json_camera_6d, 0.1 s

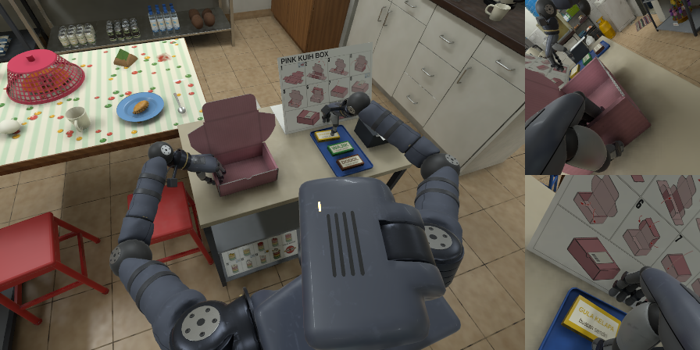R 269 -197 1093, -2 59 81, -22 -79 57, 61, tips 15 9 124, 21 85 125, 4 85 125, -12 86 122, -26 84 111. L -166 23 965, 19 55 81, -96 29 2, 4, tips 15 -38 123, 19 -58 125, 4 -57 124, -12 -55 120, -28 -56 110. Base. Camera 1596, 3 -60 -80
{"right": {"position": [0.269, -0.197, 1.093], "rotation": [-0.975, 0.165, -0.148, -0.221, -0.789, 0.573], "gripper": 0.061, "thumb": [0.015, 0.009, 0.124], "index": [0.021, 0.085, 0.125], "middle": [0.004, 0.085, 0.125], "ring": [-0.012, 0.086, 0.122], "little": [-0.026, 0.084, 0.111]}, "left": {"position": [-0.166, 0.023, 0.965], "rotation": [0.226, 0.782, -0.580, -0.955, 0.294, 0.025], "gripper": 0.004, "thumb": [0.015, -0.038, 0.123], "index": [0.019, -0.058, 0.125], "middle": [0.004, -0.057, 0.124], "ring": [-0.012, -0.055, 0.120], "little": [-0.028, -0.056, 0.110]}, "base": [0.000, 0.000, 0.000]}

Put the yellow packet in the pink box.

{"right": {"position": [0.269, -0.185, 1.110], "rotation": [-0.975, 0.165, -0.147, -0.220, -0.788, 0.575], "gripper": 0.061, "thumb": [0.015, 0.008, 0.124], "index": [0.021, 0.085, 0.125], "middle": [0.004, 0.085, 0.125], "ring": [-0.012, 0.086, 0.122], "little": [-0.027, 0.088, 0.109]}, "left": {"position": [-0.166, 0.024, 0.966], "rotation": [0.228, 0.781, -0.582, -0.955, 0.295, 0.022], "gripper": 0.000, "thumb": [0.016, -0.059, 0.115], "index": [0.020, -0.040, 0.118], "middle": [0.004, -0.054, 0.123], "ring": [-0.012, -0.052, 0.119], "little": [-0.029, -0.056, 0.109]}, "base": [0.000, 0.000, 0.000]}
